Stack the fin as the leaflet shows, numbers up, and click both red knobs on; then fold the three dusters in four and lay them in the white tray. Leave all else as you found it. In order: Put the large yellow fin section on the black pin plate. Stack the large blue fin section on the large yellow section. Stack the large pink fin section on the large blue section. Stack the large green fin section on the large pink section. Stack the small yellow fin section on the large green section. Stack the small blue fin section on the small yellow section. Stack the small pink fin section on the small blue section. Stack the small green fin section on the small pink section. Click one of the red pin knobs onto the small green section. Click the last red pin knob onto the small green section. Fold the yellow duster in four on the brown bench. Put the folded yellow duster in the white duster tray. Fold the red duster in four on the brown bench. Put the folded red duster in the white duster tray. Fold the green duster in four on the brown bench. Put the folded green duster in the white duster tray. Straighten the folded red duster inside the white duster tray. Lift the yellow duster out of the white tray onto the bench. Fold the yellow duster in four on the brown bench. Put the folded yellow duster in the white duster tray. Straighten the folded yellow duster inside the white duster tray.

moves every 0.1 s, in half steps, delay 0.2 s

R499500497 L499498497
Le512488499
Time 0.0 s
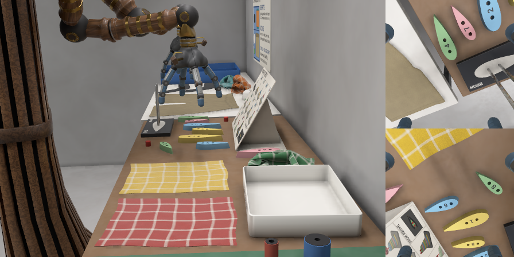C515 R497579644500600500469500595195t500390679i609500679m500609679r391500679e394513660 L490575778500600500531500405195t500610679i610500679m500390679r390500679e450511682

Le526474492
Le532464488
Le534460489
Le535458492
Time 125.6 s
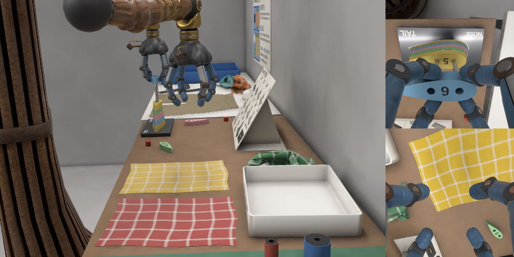C515 R498570590500600500453500588085t500448679i551500679m500552679r448500679e443499502 L457575754500600500431500572046t500533678i532501678m498467678r467499678e372472805

Lt499487494m514518491
L499500497
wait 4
L498500499
L499504497500502500500
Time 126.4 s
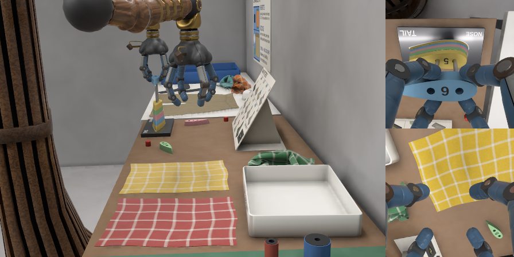C515 R498570590500600500453500588085t500448679i551500679m500552679r448500679e443499502 L457575753500600500430500572046t500533678i532501678m498467678r467499678e372472805

L499508497
L501510498
L498510499
L498510499
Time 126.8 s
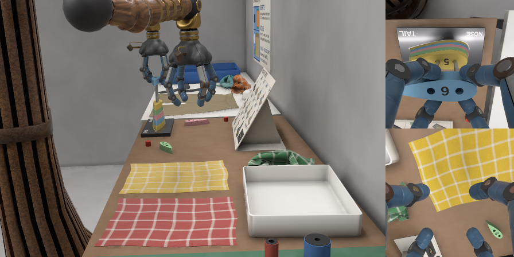C515 R498570590500600500453500588085t500448679i551500679m500552679r448500679e443499502 L457577753500600500431500572046t500533678i532501678m498467678r467499678e373472804

L498510499
L498510499
L498510499
L498510499
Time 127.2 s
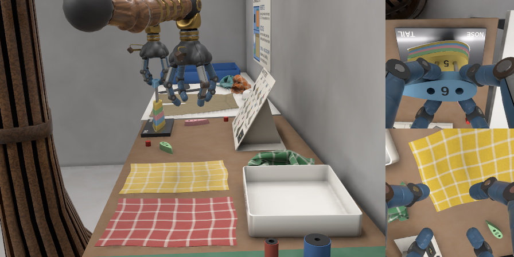C515 R498570590500600500453500588085t500448679i551500679m500552679r448500679e443499502 L457579753500600500431500572046t500533678i532501678m498467678r467499678e373474804

L498508499t499487494
L498508499t499487494
L498510499t499487494
L498510499t499487494
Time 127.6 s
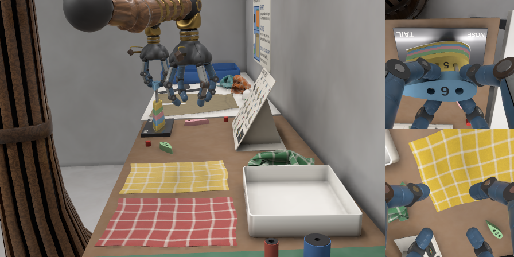C515 R498570590500600500453500588085t500448679i551500679m500552679r448500679e443499502 L457582753500600500431500572046t500533678i532501678m498467678r467499678e373475803

L496510498t499487494
L496510498t499487494
L498510499501500498500t499487494
L498510499t499487494
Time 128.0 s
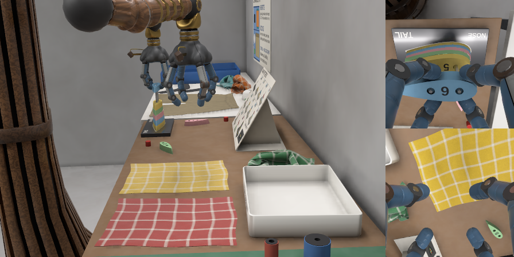C515 R498570590500600500453500588085t500448679i551500679m500552679r448500679e443499502 L457584753500600500431500573046t500533678i532501678m498467678r467499678e373476803

L498510499t499487494
L498508499t499487494
L498508499t499487494
L498510499t499487494
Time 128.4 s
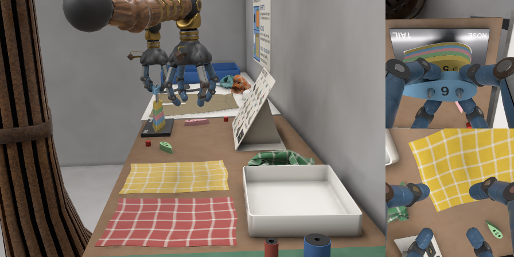C515 R498570590500600500453500588085t500448679i551500679m500552679r448500679e443499502 L457587753500600500431500573046t500533678i532501678m498467678r467499678e373478802

L498510499t499487494
L498510499t499487494
L498510499t499487494
L498510499t499487494
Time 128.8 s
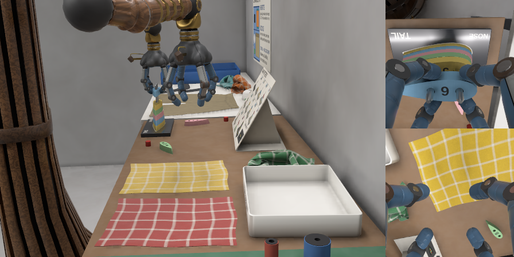C515 R498570590500600500453500588085t500448679i551500679m500552679r448500679e443499502 L457589753500600500431500573046t500533678i532501678m498467678r467499678e373479801

L498510499t499487494
L498510499t499487494
L498508499t499487494
L498508499t499487494
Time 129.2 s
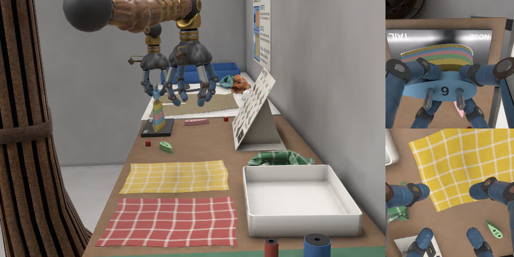C515 R498570590500600500453500588085t500448679i551500679m500552679r448500679e443499502 L457592753500600500431500573046t500533678i532501678m498467678r467499678e374480801

L498510499t498487494
L498510499t498487494
L498510499t498487494
L498510499t498487494
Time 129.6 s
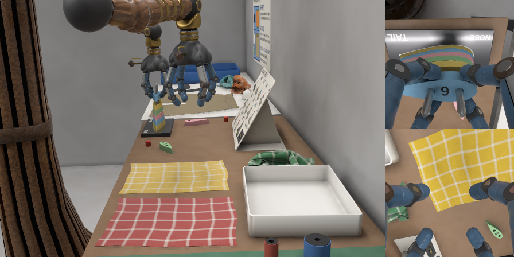C515 R498570590500600500453500588085t500448679i551500679m500552679r448500679e443499502 L457594753500600500431500572046t500533678i532501678m498467678r467499678e374482800

L498510499t498487494
L498508499t498487494
L498508499t498487494
L498506499t498487494
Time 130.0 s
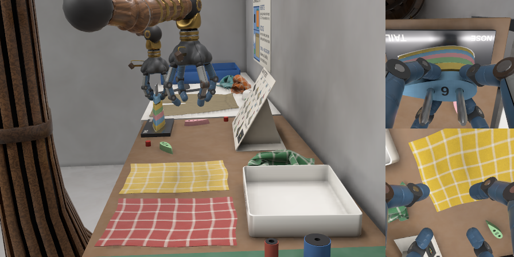C515 R498570590500600500453500588085t500448679i551500679m500552679r448500679e443499502 L457597753500600500431500572046t500533678i532501678m498467678r467499678e374483799

L498504499t498487494
Lt498487494
Lt498487494
Lt498487494
